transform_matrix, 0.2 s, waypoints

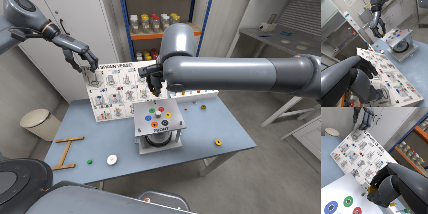R 471 100 246, -1 -1 -100, 80 60 -1, 19, tips 17 28 123, 25 62 125, 6 64 125, -14 43 56. L 523 421 281, 0 0 -100, -33 94 0, 40, tips 16 -18 123, 26 -75 125, 6 -75 125, -13 -40 67. Base. Head 10 48. Camera 128 15 540, 66 12 -74, 18 -98 0
right matrix: -0.597 0.802 -0.008 0.471 0.802 0.597 -0.005 0.100 0.001 -0.009 -1.000 0.246; gripper: 0.019; thumb: 0.017 0.028 0.123; index: 0.025 0.062 0.125; middle: 0.006 0.064 0.125; ring: -0.014 0.043 0.056
left matrix: -0.943 -0.332 -0.002 0.523 -0.332 0.943 -0.002 0.421 0.002 -0.002 -1.000 0.281; gripper: 0.040; thumb: 0.016 -0.018 0.123; index: 0.026 -0.075 0.125; middle: 0.006 -0.075 0.125; ring: -0.013 -0.040 0.067
base: 0.000 0.000 0.000
head: 0.179 0.839

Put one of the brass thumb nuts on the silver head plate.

right matrix: -0.598 0.801 -0.011 0.469 0.801 0.598 -0.003 0.103 0.004 -0.011 -1.000 0.234; gripper: 0.004; thumb: 0.021 0.060 0.111; index: 0.024 0.046 0.119; middle: 0.006 0.047 0.117; ring: -0.013 0.043 0.056
left matrix: -0.943 -0.333 -0.002 0.523 -0.333 0.943 -0.002 0.421 0.002 -0.001 -1.000 0.281; thumb: 0.017 -0.018 0.123
